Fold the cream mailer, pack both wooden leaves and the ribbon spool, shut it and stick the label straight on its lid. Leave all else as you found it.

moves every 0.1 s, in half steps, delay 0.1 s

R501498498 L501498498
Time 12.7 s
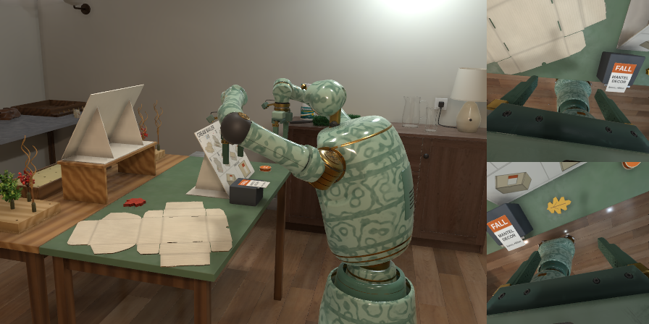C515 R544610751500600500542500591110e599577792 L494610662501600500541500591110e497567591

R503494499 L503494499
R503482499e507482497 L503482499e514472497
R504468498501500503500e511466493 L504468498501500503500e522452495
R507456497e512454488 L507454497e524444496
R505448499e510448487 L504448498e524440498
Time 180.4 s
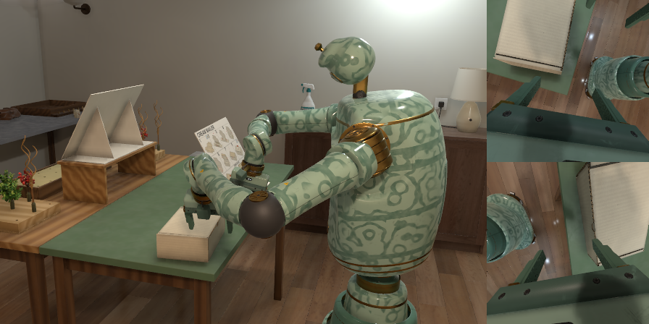C515 R503633603477597504404477518075e524577669 L481633562509589545598500481099e511588474

R540490627503502523471e589506619
R509492625503502523500
R475492625504502524500
R466494641504504524500
R474492658504504524500
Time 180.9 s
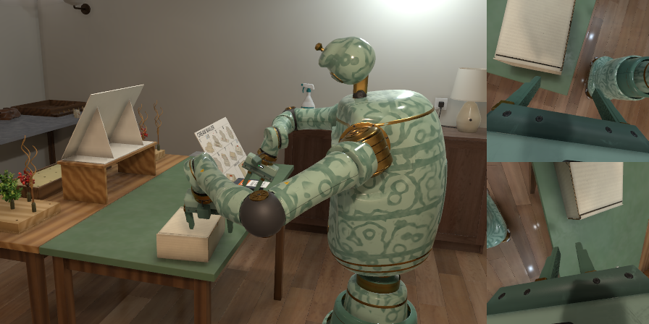C515 R503631642453588507414453520030e557578705 L481633562509589545598500481099e511588474

R503492677504502524500
R532492686504502524500
R567490679503502525500
R592490661505502526500
R605490627505502526500e685434453
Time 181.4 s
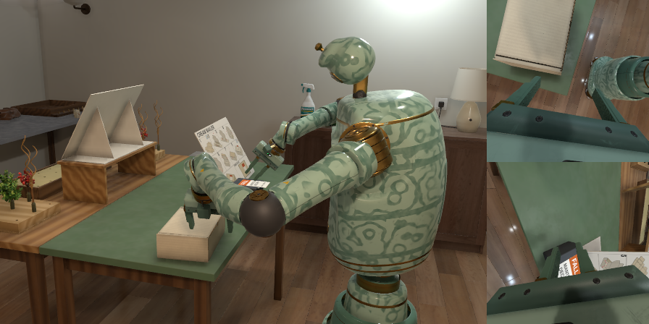C515 R512629686436576511426435519030e602570715 L481633562509589545598500481099e511588474

R609488594503502523500e658448437
R599488567501502517500e619458434
R581490547502502513500e581462444
R545496523e540478468
R515500507e512494491
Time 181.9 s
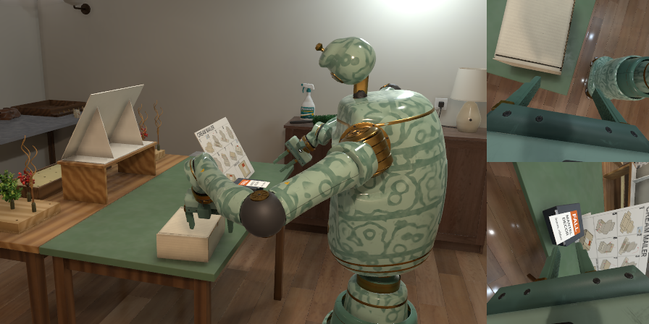C515 R538626707424564514439423518030e641554699 L481633562509589545598500481099e511589474

hold
hold
hold
R498498499
hold
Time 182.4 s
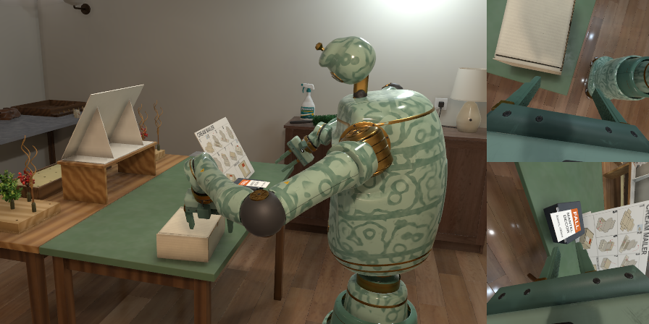C515 R538626707424564514438423518030e642554699 L481633562509589545598500481099e511588474

hold
hold
hold
R503498499
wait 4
Re491480504
R502498501e482466506
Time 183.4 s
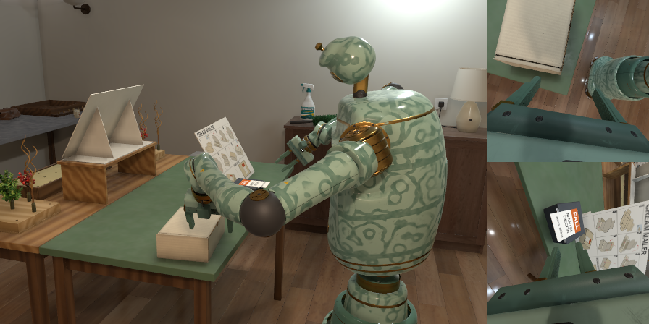C515 R538626707424564514438423518030e642554699 L481633562509589545598500481099e511588474

Re482468506
Re482476506
Re482478506
R500498500e484478504
Re482478503
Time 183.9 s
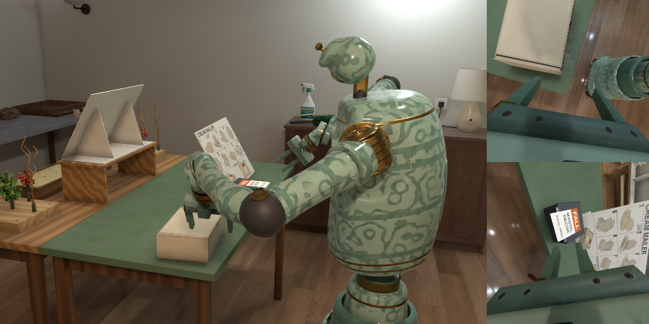C515 R538626707425564514438424518030e635545701 L481633562509589545598500481099e511588474

Re482478503
R500498500499500502500e481478505
Re479478504
Re477478503
Re475478503
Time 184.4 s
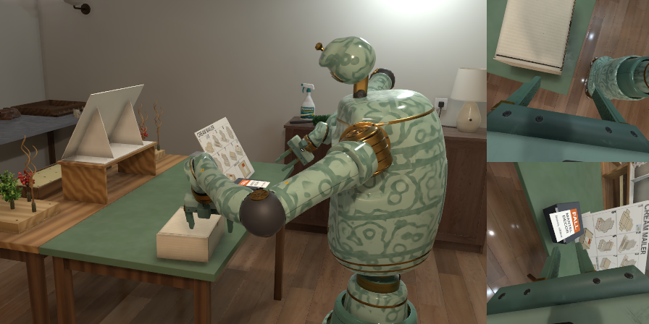C515 R538626707424564513438424518030e631540702 L481633562509589545598500481099e511588474

Re472476504
Re470474503
Re466474503
R500498500e462472500
R500498500502500501500e458470500
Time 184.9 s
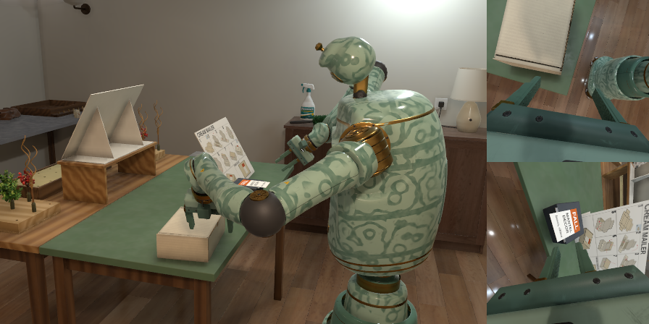C515 R538626707425564513438424519030e623533702 L481633562509589545598500481099e511588474

Re451470500
Re446470500
R502498501e441470497
R499506497500496512500e454498510
R494530491505482543500e498582546
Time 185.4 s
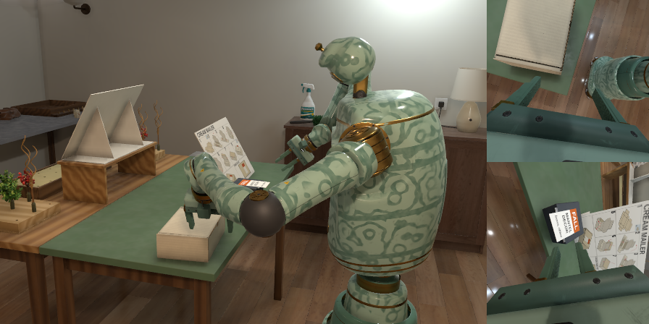C515 R538626708425564514438423518030e609525702 L481633562509589545598500481099e511588474

R490550485510470569500e521656566
R487558478509466578500
R478554475508470568500
R462542482505484538500
R453526493
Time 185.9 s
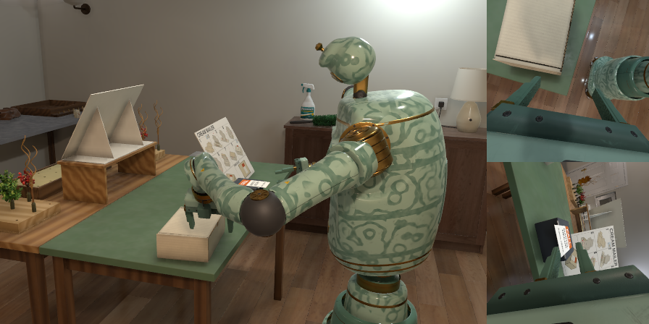C515 R534638704401513494487401503030e609562714 L481633562509589545598500481099e511588474

R457512502
R467504504500500500470
R483500501
hold
hold
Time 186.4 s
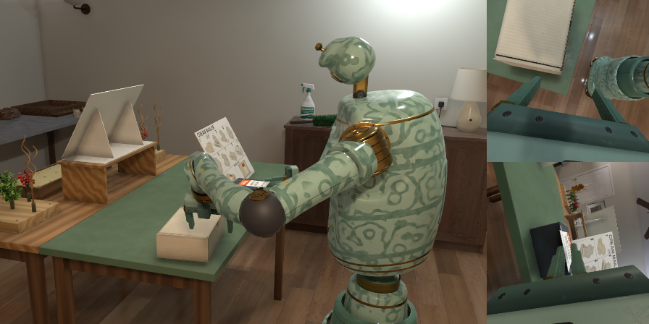C515 R524642703401508492492400503000e607572715 L481633562509589545598500481099e511588474

R500498500
hold
hold
R508496498
R516490496501500498500
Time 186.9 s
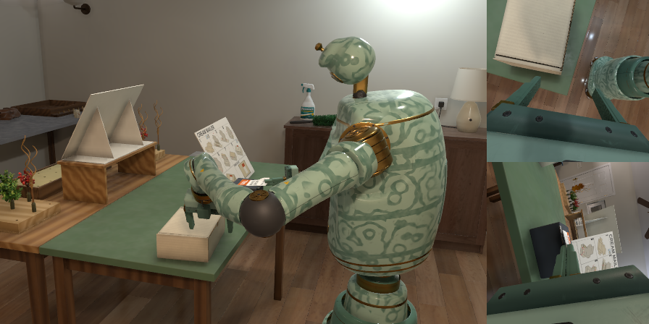C515 R524642703401508492492400502000e607571715 L481633562509589545598500481099e511588474

R523484493499500495500
R529474492498500492500
R534464490496500491500
R537454490496500488500
R534444490497500489500
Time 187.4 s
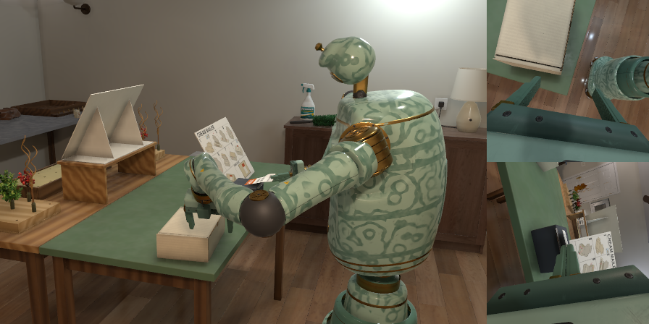C515 R532635701401515493485401504000e609556714 L481633562509589545598500481099e511588474

R529446492497500493500
R515470495
R503492499500498500500
hold
hold
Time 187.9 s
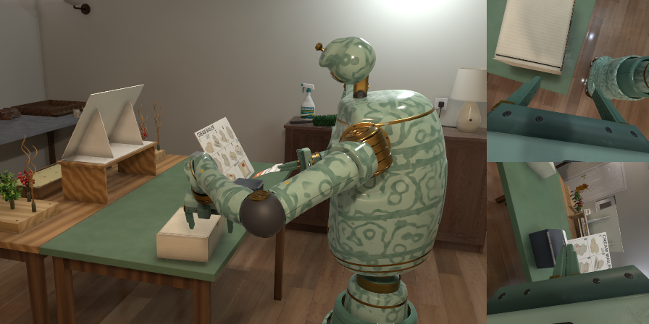C515 R537626700402520492480402506000e610547712 L481633562509589545598500481099e511588474

R476498462 L464500506
R451498426500498500500 L426500514
R441500415 L412502517
R444500415500498500500 L420502517499498502500
R445498417 L452498510
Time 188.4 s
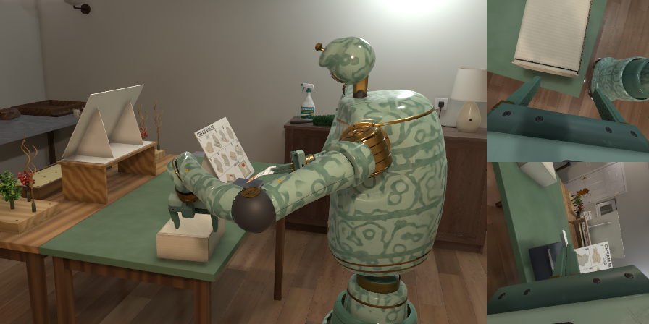C515 R528626687402520491480402506000e609552713 L468634564509589545598499481099e506589482

R440498421500496500500
R432498426 L498498499
R426498429
R426500422501498498500
R432500412501496498500
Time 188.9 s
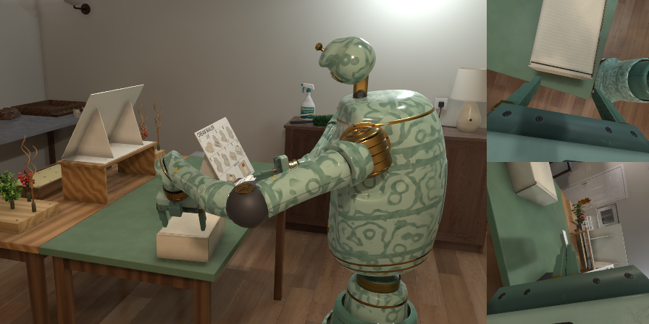C515 R508626664402519489480402505000e603581714 L462634566508589544598500482099e504589486

R444498403
R455498400500498500500e437604462
R464500401500496500500e434592455
R468500403e433584448
R461500406
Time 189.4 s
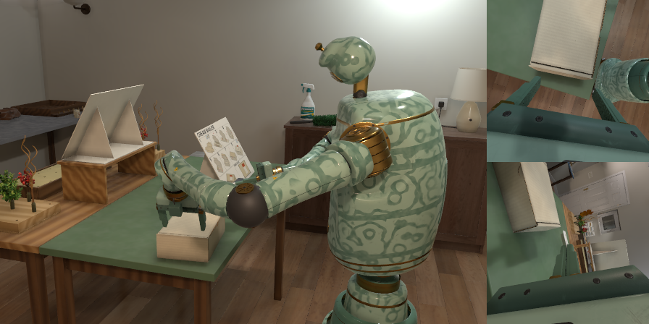C515 R494626637403519486480402504000e586609703 L462634566508589544598500482099e504589486

R452498410500496500500
R448498412
R446498416
R446498416500498500500e426532425
R450498421
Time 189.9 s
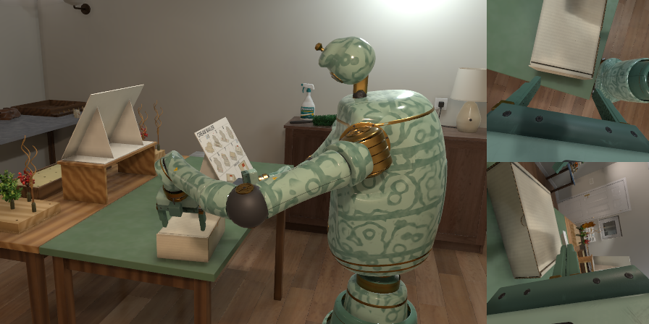C515 R482626615403519485480402504000e570623686 L462634566508589544598500482099e504589486

R471498452
R492498486
hold
hold
R500500500
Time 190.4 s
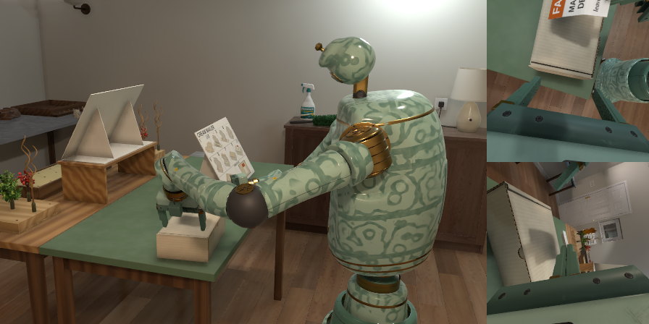C515 R475625604403519484480402504000e561626676 L462634566508589544598500482099e504589486

hold
hold
hold
hold
L497524524
L495548544
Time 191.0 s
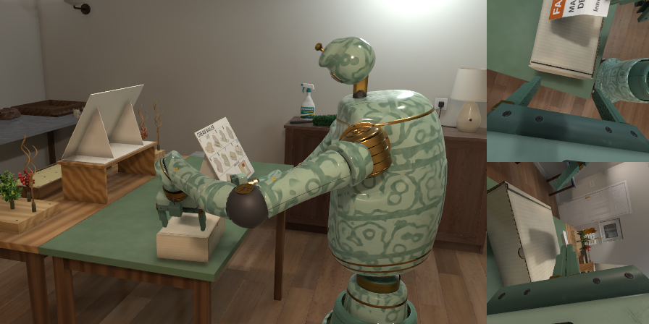C515 R475625604403519484480402504000e561626676 L461634566508589544598500482099e504589486

L498548538500498500500
L501534522
R504502498500498500500 L504526509
R504510498 L502520504
R502522501 L501514503
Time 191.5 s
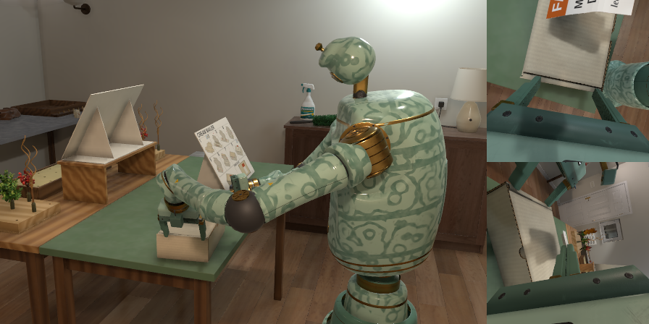C515 R475627604403519483480402504000e562626676 L461645574508589545598500483100e503595494

R500532500 L501518503
R500534500
R500532500
R499530502
R500526500
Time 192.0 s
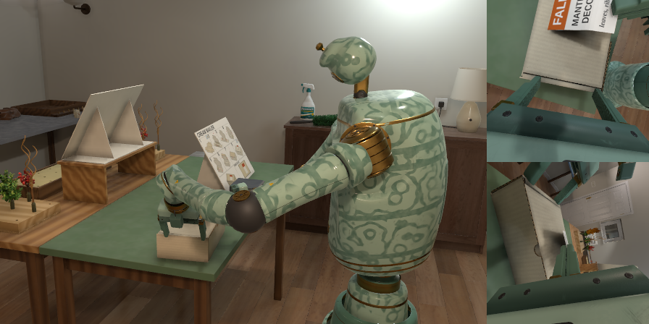C515 R475634604403519483480402504000e564628676 L461645574508589545598500483100e503595494

R500518500
R497506501500500500514
R497502501
hold
hold
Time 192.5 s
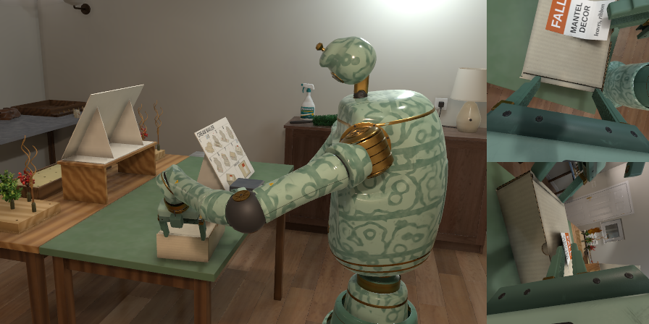C515 R475637604403519483480402504014e565628675 L461645574508589545598500483100e503595494

R500500500
R513500498
R528500496e513502506
R549494492e524506507
R563490489
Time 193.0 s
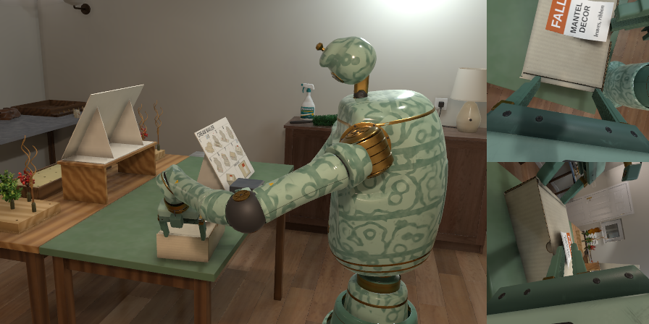C515 R480637603403519483480402504014e566629676 L461645574508589545598500483100e503595494

R542492493
hold
hold
hold
R500500500
hold
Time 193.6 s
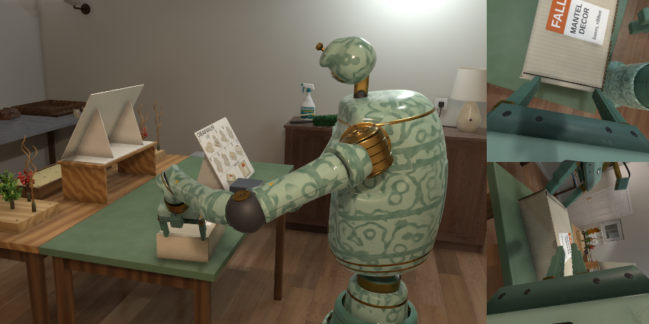C515 R487636602403519483480402504014e571631676 L461645574508589545598500483100e503595494

R503498525497498489526 L501500514489500503476
R510490572493498473500 L504464540474500508500
R516484605491498462500e515422603 L507450577462500512500
R520480613488496458500 L513468606459498513500
R514484612489496456500 L513500618460498511500
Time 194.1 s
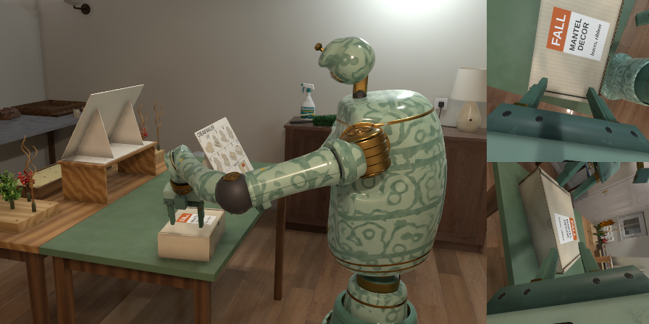C515 R490634618410538480459409508040e574622689 L462638586503596526598501482076e498588505

R500486612489496456500 L511522617459500510500
R488488612489496456500 L511528586469500509500
R480486614489496456500 L507526539486500508500
R476484612489498456500 L501522505
R473486610491498457500
